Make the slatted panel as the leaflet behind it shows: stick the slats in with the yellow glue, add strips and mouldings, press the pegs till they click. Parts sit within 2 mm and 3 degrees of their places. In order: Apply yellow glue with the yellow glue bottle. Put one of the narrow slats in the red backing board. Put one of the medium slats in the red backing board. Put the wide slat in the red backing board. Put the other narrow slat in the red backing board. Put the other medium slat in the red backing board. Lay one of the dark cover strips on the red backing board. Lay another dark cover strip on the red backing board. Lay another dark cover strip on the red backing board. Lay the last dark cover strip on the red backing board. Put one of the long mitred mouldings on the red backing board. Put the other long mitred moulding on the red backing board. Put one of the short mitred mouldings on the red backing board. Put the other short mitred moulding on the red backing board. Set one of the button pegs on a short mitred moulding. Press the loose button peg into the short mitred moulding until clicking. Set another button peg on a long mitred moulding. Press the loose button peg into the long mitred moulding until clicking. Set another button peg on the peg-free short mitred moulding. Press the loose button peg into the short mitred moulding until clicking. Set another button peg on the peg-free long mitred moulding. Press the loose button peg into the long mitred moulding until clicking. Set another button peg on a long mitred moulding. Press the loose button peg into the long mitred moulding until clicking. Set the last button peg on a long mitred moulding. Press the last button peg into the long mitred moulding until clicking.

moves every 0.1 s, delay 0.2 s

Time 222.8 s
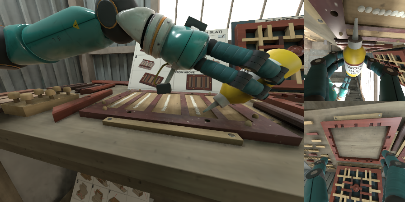C517 R609472271524594524405517527126t500425646i512574647m488574647e634443199 L542504289589542483519500598039t500528645i512472646m488471646e417489316 E514517

L525507496e529513504
L520513502e519512501
L514510516e509500502
L511504530e503488504
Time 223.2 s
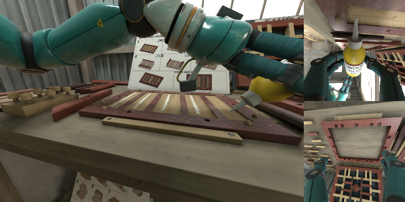C517 R609472271524594524405517527126t500425646i512574647m488574647e634443199 L552505287589542483519500598039t500528645i512472646m488471646e429493318 E514517

L510500541e501482505
L511499545e504483505
L511500546
L511500545
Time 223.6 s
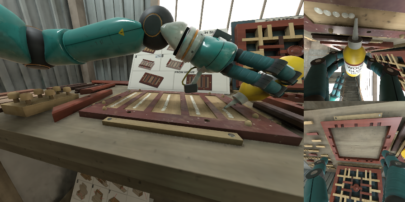C517 R609472271524594524405517527126t500425646i512574647m488574647e634443199 L557507303589542483519500598039t500528645i512472646m488471646e430487320 E514517

L511499542
L509499536
L506493523
L502485510500499500500
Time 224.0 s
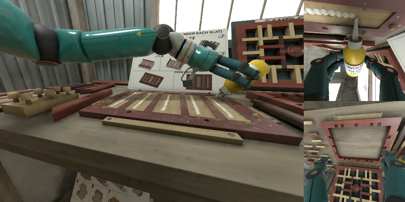C517 R609472271524594524405517527126t500425646i512574647m488574647e634443199 L562506321589542483519500598039t500528645i512472646m488471646e435487320 E514517

L501481503
L500484501
L500491500
hold
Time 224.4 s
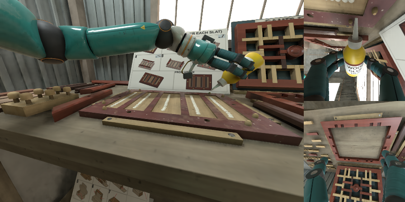C517 R609472271524594524405517527126t500425646i512574647m488574647e634443199 L563500324589542484518500598039t500528645i512472646m488471646e437484321 E514517

hold
hold
Le499492501
L500499500e498480503
Le497474503
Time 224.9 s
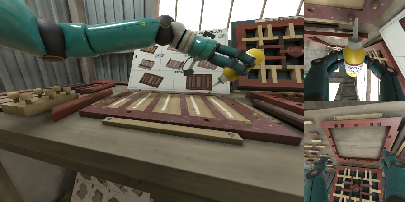C517 R609472271524594524405517527126t500425646i512574647m488574647e634443199 L563499324589542484518500598039t500528645i512472646m488471646e437482322 E514517

Le499473503
L500499500e500473502
Le500475501
Le501476500
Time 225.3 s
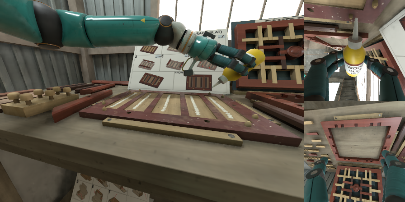C517 R609473271524594524405517527126t500425646i512574647m488574647e634443199 L563499324589542484518500598039t500528645i512472646m488471646e436471323 E514517

Le501484500
hold
hold
hold
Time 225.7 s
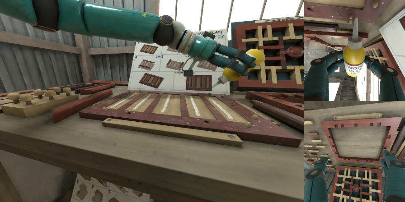C517 R609473271524594524405517527126t500425646i512574647m488574647e634443199 L563500324589542484518500598039t500528645i512472646m488471646e437465323 E514517

hold
L496489499501501500500
L489479499503501499500
L469476500512501498500
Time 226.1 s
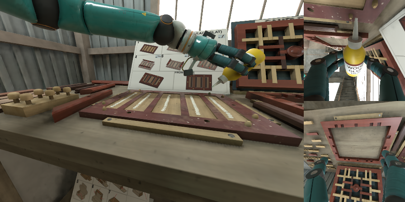C517 R609473271524594524405517527126t500425646i512574647m488574647e634443199 L562498324589543483519500598039t500528645i512472646m488471646e436464323 E514517

L450480500521503498500
L438484500528504499500
L436489500532505499500
L436492500535505500500
